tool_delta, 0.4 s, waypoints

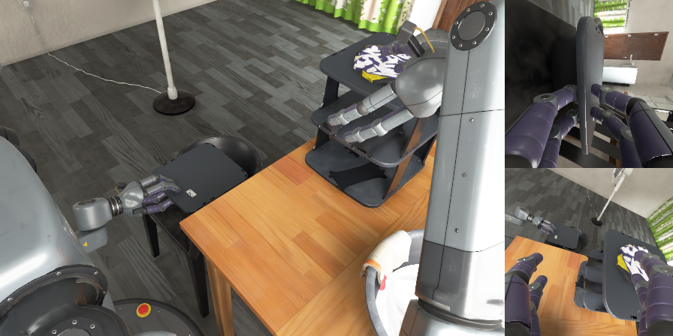R 214 362 544, -38 64 67, 60 -37 70, 151, tips 22 -87 176, 22 87 176, -22 87 176, -22 -87 176. L -261 897 774, 78 25 58, 21 -97 15, 0, tips 22 11 176, 22 -6 174, -22 -6 175, -22 11 175. Camera 1453, 0 72 70, 100 -1 0

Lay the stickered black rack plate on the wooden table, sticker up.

R500500500 L506547481486493501500t500476487i500526486m500531481r500469483
